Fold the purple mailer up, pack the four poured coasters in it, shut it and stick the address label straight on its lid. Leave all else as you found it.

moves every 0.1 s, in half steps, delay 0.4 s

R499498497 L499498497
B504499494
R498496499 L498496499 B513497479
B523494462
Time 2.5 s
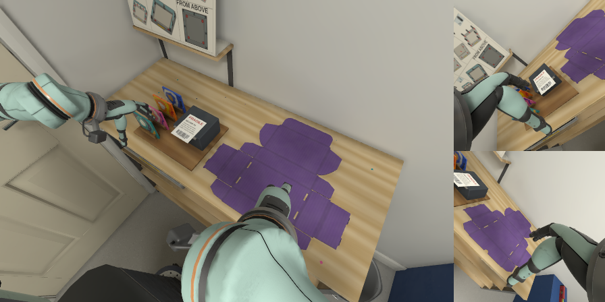C557 R512590275500600500550500587081t513490603i518589604m503590605e547562198 L438605335500600500450500413081t513510603i518411604m503410605e354579327

B530491450
B533490446
B529491452
B521494465
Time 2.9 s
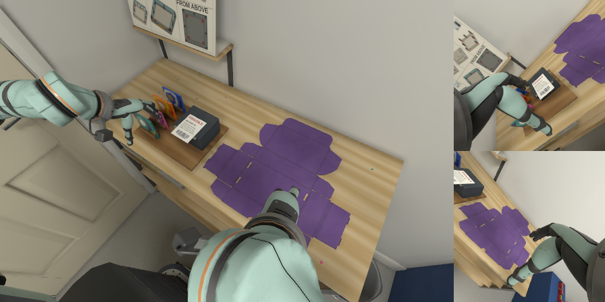C557 R516589273500600500554500584081t513490603i518589604m503590605e548562196 L444604336501600500446501416081t513510603i518411604m503410605e359579331

B510497484
hold
hold
hold
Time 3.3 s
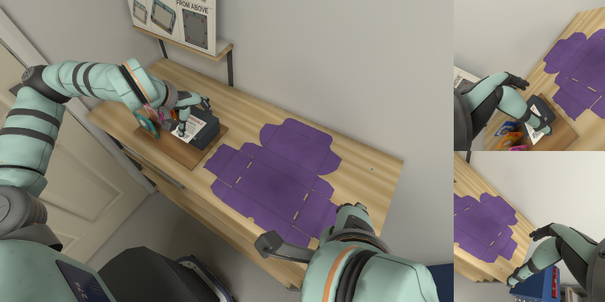C557 R539591268499600499566501575081t513490603i518589604m503590605e555562186 L477606341499600499434499425081t513510603i518411604m503410605e389579347

hold
hold
hold
R496496495
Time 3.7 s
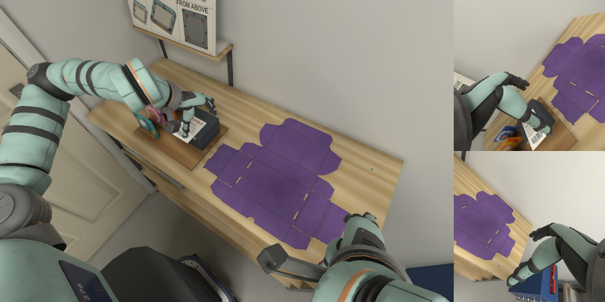C557 R537589265500600500567500574081t513490603i518589604m503590605e556562183 L477604339501600500433501426081t513510603i518411604m503410605e394578350

hold
hold
hold
Li499500500m500504500
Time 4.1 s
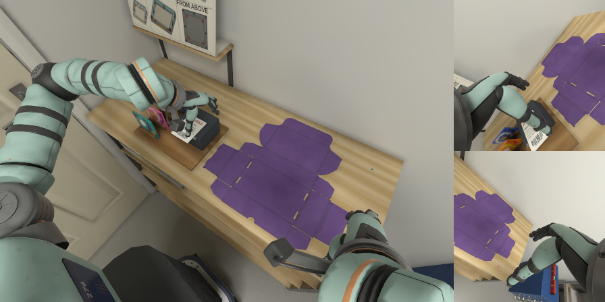C557 R539590266500600500567501574081t513490603i518589604m503590605e557562183 L479605341500600500433500426081t513510603i518411604m503410605e394579350

Li498500500m500524497
Li496500500m501545480
Li496500500m501546466
Lm501529461
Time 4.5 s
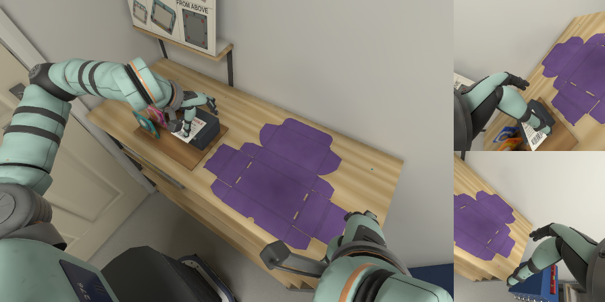C557 R538590266500600500567500574081t513490603i518589604m503590605e556562183 L478605340500600500433500426081t513510603i518411604m503411605e394579350

Lm500511478
hold
Lm501501496
hold
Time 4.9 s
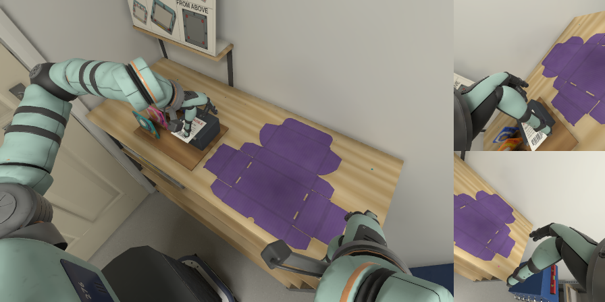C557 R539590266500600500567500574081t513490603i518589604m503590605e556562183 L478605340500600500433500426062t513510603i514412604m504461575e394579350

Ri499500500m500496500
Ri498500500m500476497
Ri496500500m501455480
Ri496500500m501454466
Rm501471461
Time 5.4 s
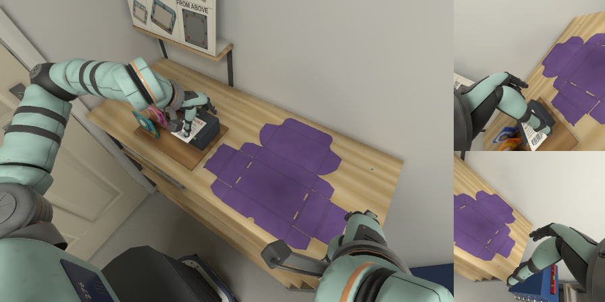C557 R539590266500600500567500574081t513490603i518589604m503590605e556562183 L478605340500600500433500426060t513511603i513412604m505463564e394579350

Rm501489475
hold
Rm500499496
hold
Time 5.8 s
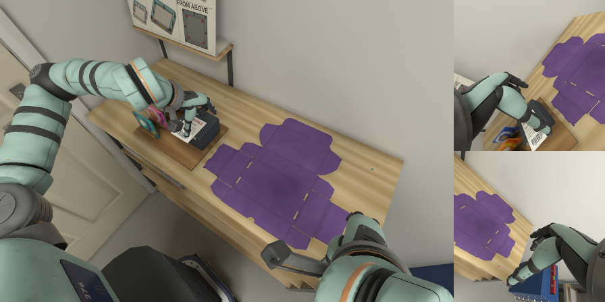C557 R539590266500600500567500574066t513490603i515589604m504548589e556562183 L478605340500600500433500426060t513511603i513412604m506464563e394579350

R498486496e498490499 L498486496e496476495
R496468495e493472496 L498468496e488446489
R494454494501500498500e491460495 L496452495501500498500e487432486
R496450495e492458498 L495448497e490438485
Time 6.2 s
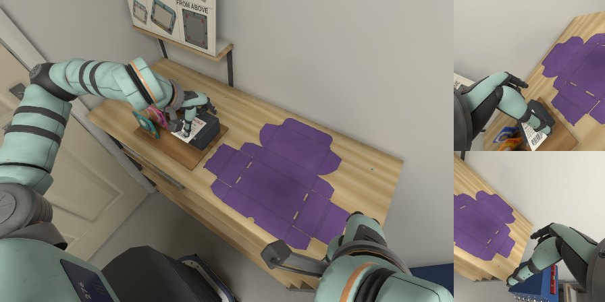C557 R539590266500600500567500574060t513490603i513588604m505537564e556562183 L478605340500600500433500426060t513511603i513412604m506464563e394579350

R498456499e492458498 L497454498e494446487
R499468502e496466500 L500468500e498458492
R501468503e497466498 L501470503e498460492
R502466501e493460496 L502468501e498454492
